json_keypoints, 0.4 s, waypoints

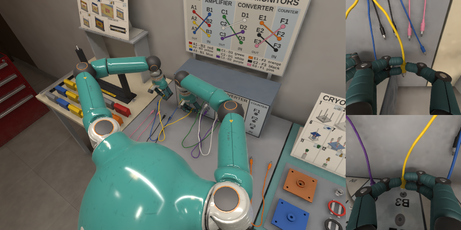R 527 143 51, 11 -11 -99, -6 99 -11, 4, tips 0 -11 128, 12 9 129, -12 10 130. L 513 307 99, 12 -2 -99, 10 100 -1, 3, tips 0 12 129, 12 -9 130, -12 -9 131. Base. Camera -114 -258 868, 52 43 -74, 55 -83 -10
{"right": {"points": [514.1, 155.8, 170.0, 528.0, 131.3, 52.8, 526.5, 154.7, 50.1], "thumb": [0.0, -11.4, 128.5], "index": [11.5, 8.9, 129.3], "middle": [-11.5, 9.6, 129.9]}, "left": {"points": [497.9, 309.3, 218.3, 514.0, 318.4, 99.2, 511.7, 295.1, 99.4], "thumb": [0.0, 11.6, 128.8], "index": [11.5, -8.6, 129.7], "middle": [-11.5, -9.3, 130.6]}, "base": [0.0, 0.0, 0.000]}

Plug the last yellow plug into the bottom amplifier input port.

{"right": {"points": [514.0, 155.6, 167.0, 527.9, 133.1, 49.6, 526.6, 152.9, 47.3], "thumb": [0.0, 0.6, 120.4], "index": [11.5, -0.7, 124.0], "middle": [-11.5, -1.5, 123.8]}, "left": {"points": [497.9, 309.8, 217.6, 513.9, 317.3, 98.5, 512.0, 297.4, 98.7], "thumb": [0.0, -1.2, 120.4], "index": [11.5, 0.6, 124.7], "middle": [-11.5, 1.8, 124.2]}, "base": [0.0, 0.2, 0.000]}
